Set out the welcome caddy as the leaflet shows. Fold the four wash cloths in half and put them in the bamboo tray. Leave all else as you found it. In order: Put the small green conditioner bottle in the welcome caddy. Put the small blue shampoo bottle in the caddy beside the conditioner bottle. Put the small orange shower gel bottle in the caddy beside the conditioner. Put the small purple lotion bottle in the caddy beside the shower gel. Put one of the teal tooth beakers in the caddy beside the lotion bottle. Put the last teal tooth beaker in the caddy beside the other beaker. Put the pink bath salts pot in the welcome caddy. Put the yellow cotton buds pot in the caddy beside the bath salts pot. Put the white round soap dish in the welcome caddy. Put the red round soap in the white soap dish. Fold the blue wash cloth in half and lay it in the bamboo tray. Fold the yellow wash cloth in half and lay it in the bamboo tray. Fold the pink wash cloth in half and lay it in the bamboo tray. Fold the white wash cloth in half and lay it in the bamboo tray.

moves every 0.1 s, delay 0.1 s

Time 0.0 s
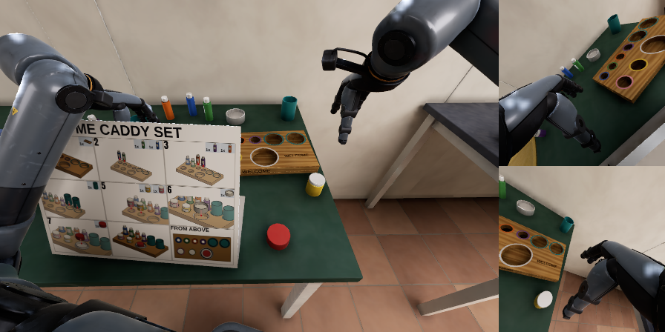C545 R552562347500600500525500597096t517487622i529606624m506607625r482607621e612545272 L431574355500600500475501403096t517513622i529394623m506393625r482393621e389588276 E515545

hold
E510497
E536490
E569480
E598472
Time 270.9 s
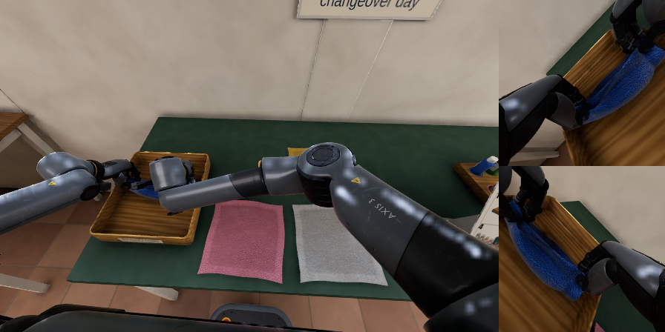C550 R443641349500600500484500599000t518544620i525560624m506560625r487555621e534569305 L399641351500600500475500403003t518460622i525441625m506441625r487448621e373559246 E504550

R500487507e500489503 L500488507
R501488508e499490503 L500488508
R501488508 L500488508
R501488508 L501488508
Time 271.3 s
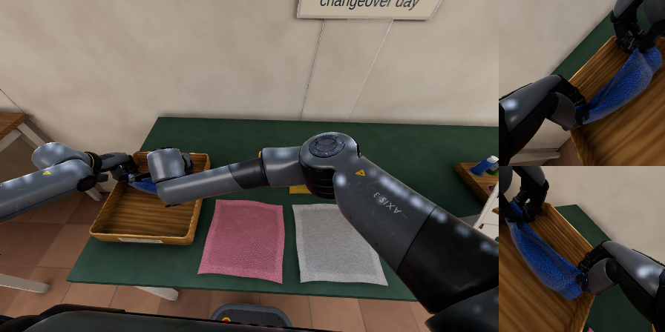C550 R443635352500600500484500599000t518544620i525560624m506560625r487555621e534564306 L399634354500600500475500403003t518460622i525441625m506441625r487448621e373556249 E504550

R501488508 L501488508
R501488507 L500489507
R501489507 L500490507
R501491506 L500491506
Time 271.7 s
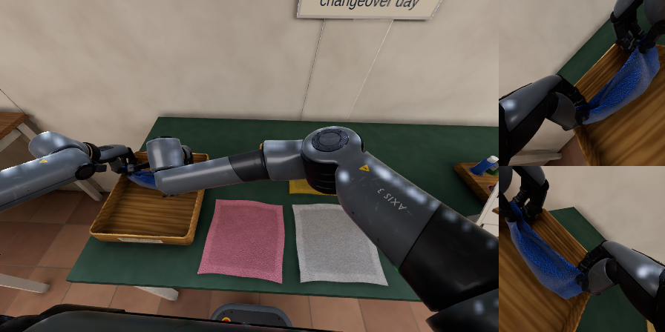C550 R444631355500600500484500599000t518544620i525560624m506560625r487555621e535562307 L399630357500600500475500403003t518460622i525441625m506441625r487448621e373555250 E504550

R500493505 L500493505
R500495504 L500494504
R500496502 L500496503
R501498501
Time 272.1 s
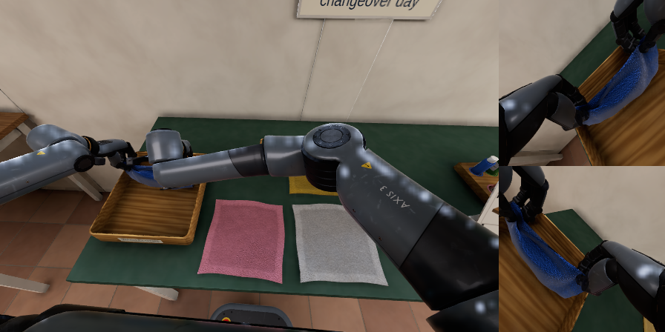C550 R444628357500600500484500599000t518544620i525560624m506560625r487555621e534561307 L399626359500600500475500403003t518460622i525441625m506441625r487448621e373555252 E504550

hold
hold
hold
hold
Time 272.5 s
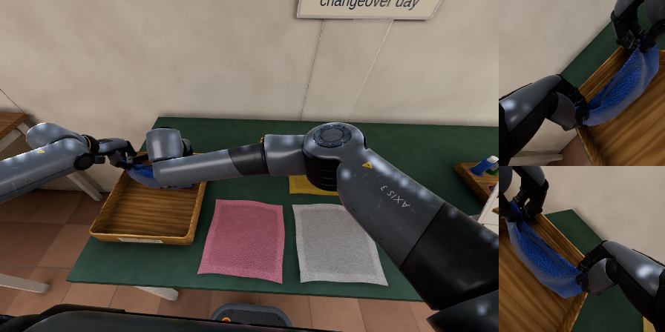C550 R444627357500600500484500599000t518544620i525560624m506560625r487555621e535561307 L399626360500600500475500403003t518460622i525441625m506441625r487448621e373555252 E504550

hold
hold
hold
hold
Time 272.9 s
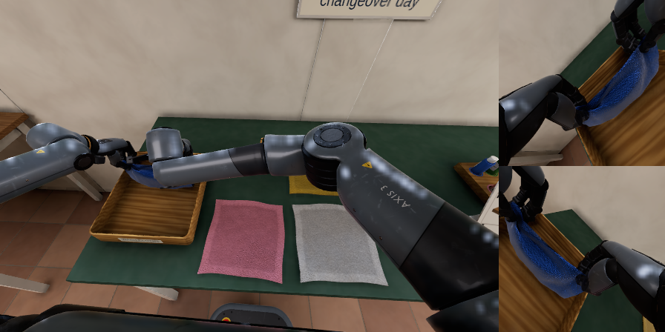C550 R444627357500600500484500599000t518544620i525560624m506560625r487555621e535561307 L399626359500600500475500403003t518460622i525441625m506441625r487448621e373555252 E504550

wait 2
R500497501 L500497501
R500495502500501500500 L501494502500499500500
R501492504500502500500 L500491504500498500500
R501491505500502500500 L500489505500498500500
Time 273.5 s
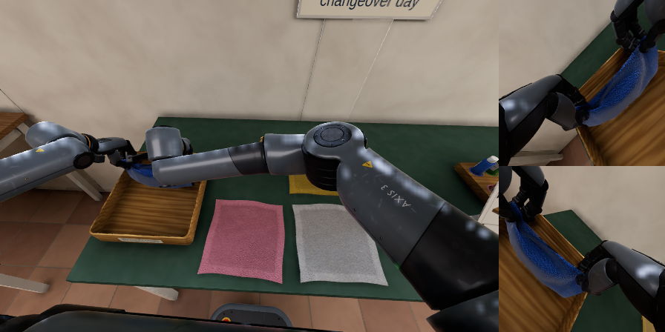C550 R444626358500600500485500599000t518544620i525560624m506560625r487555621e534560307 L399625360500600500476500403003t518460622i525441625m506441625r487448621e373554252 E504550

R501488506500502500500 L500487506501498500500
R501487507499503500500 L500486506501497501500
R501488508500503499500 L501486507500497501500
R501490509500503499500 L501487509500497500500
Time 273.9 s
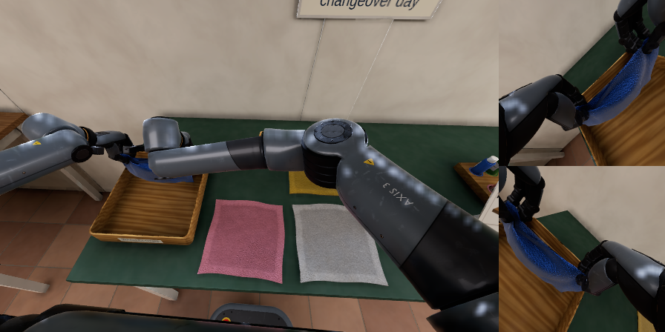C550 R444622361500600500488500599000t518544620i525560624m506560625r487555621e534559307 L399620362500600500479500402003t517460622i525441625m506441625r487448621e373553253 E504550

R501492511500502500500 L500489511500497500500
R501494513500502500500e496494498 L500491512500498500500
R501496514500502500500e492490498 L500494514500498500500
R501497514500503500500e491488497 L500495515500498500500
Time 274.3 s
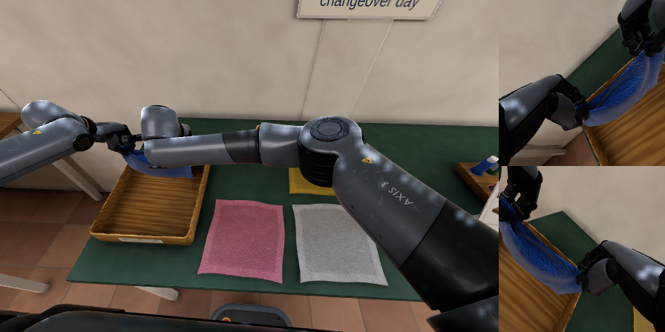C550 R444618365500600500492501600000t518544620i525560624m506560625r487555621e531557307 L399615367500600500483500402003t517460622i525441625m506441625r487448621e374555256 E504550

R501498515e489488497 L500496516500497500500
R502498515500502500500e489491497 L501496516
R502498514500502500500e491497496 L501496515501498500500
R501499511500502500500e490501496 L500497512501498501500
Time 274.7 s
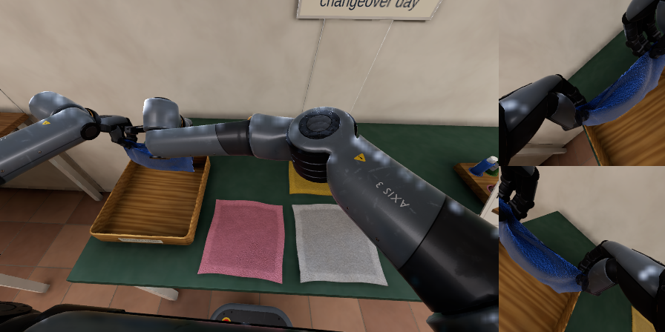C550 R445617372500600499495501600000t518544620i525560624m506560625r487555621e527553305 L400614373500600500486500401003t517460622i525441625m506441625r487448621e375560262 E504550

R501499509501502500500 L500498509
R501499506 L500498507500499500500
R501499504
hold
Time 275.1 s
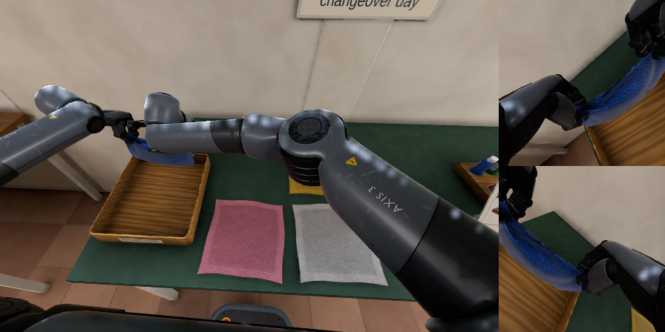C550 R445617376500600500497500600000t518544620i525560624m506560625r487555621e523553304 L400613378500600500488500401003t517460622i525441625m506441625r487448621e377563265 E504550

hold
hold
hold
hold
